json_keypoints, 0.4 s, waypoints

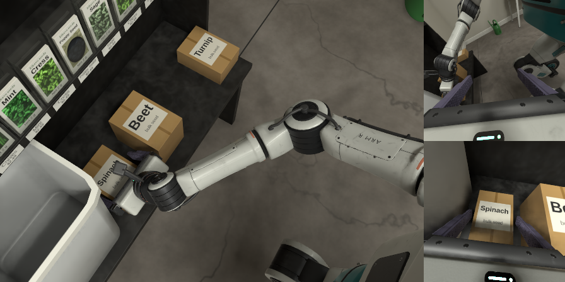R 651 -66 56, 65 0 -76, 0 -100 0, 124. L 299 84 225, 5 -85 -52, -95 12 -28, 128. Camera 326 72 992, 17 -34 -92, -85 -52 3
{"right": {"points": [573.1, -65.2, 147.2, 651.7, 6.1, 56.0, 651.3, -137.6, 56.5]}, "left": {"points": [293.4, 186.4, 288.2, 228.5, 93.1, 204.7, 369.6, 75.5, 246.0]}}

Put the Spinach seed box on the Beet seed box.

{"right": {"points": [593.7, -65.9, 116.1, 672.3, 5.5, 25.2, 672.1, -138.2, 25.5]}, "left": {"points": [293.4, 186.4, 287.9, 228.5, 93.1, 204.5, 369.5, 75.5, 245.8]}}
